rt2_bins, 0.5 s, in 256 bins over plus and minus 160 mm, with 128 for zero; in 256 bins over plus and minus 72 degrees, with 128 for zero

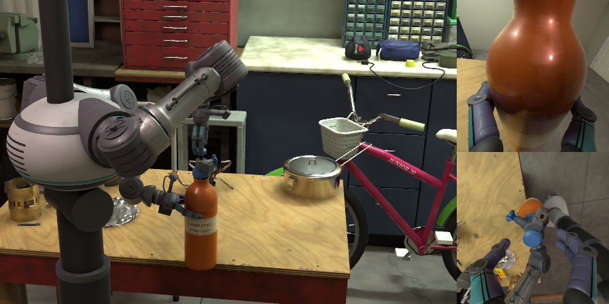R 325 13 327, 0 -1 -100, -75 -66 1, 55, tips 0 -33 96, 8 33 97, -8 33 97. L 323 15 165, 69 -69 -21, -71 -71 1, 74, tips 0 43 96, 8 -42 97, -8 -42 97. Camera -551 -1204 892, 58 73 -36, 79 -61 1

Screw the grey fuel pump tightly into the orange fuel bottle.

0 128 128 86 128 128 128 127 128 131 128 128 123 128 128 123 128 128 128 128 128 128 128 73 128 128 128 128 128 128 128 128 128
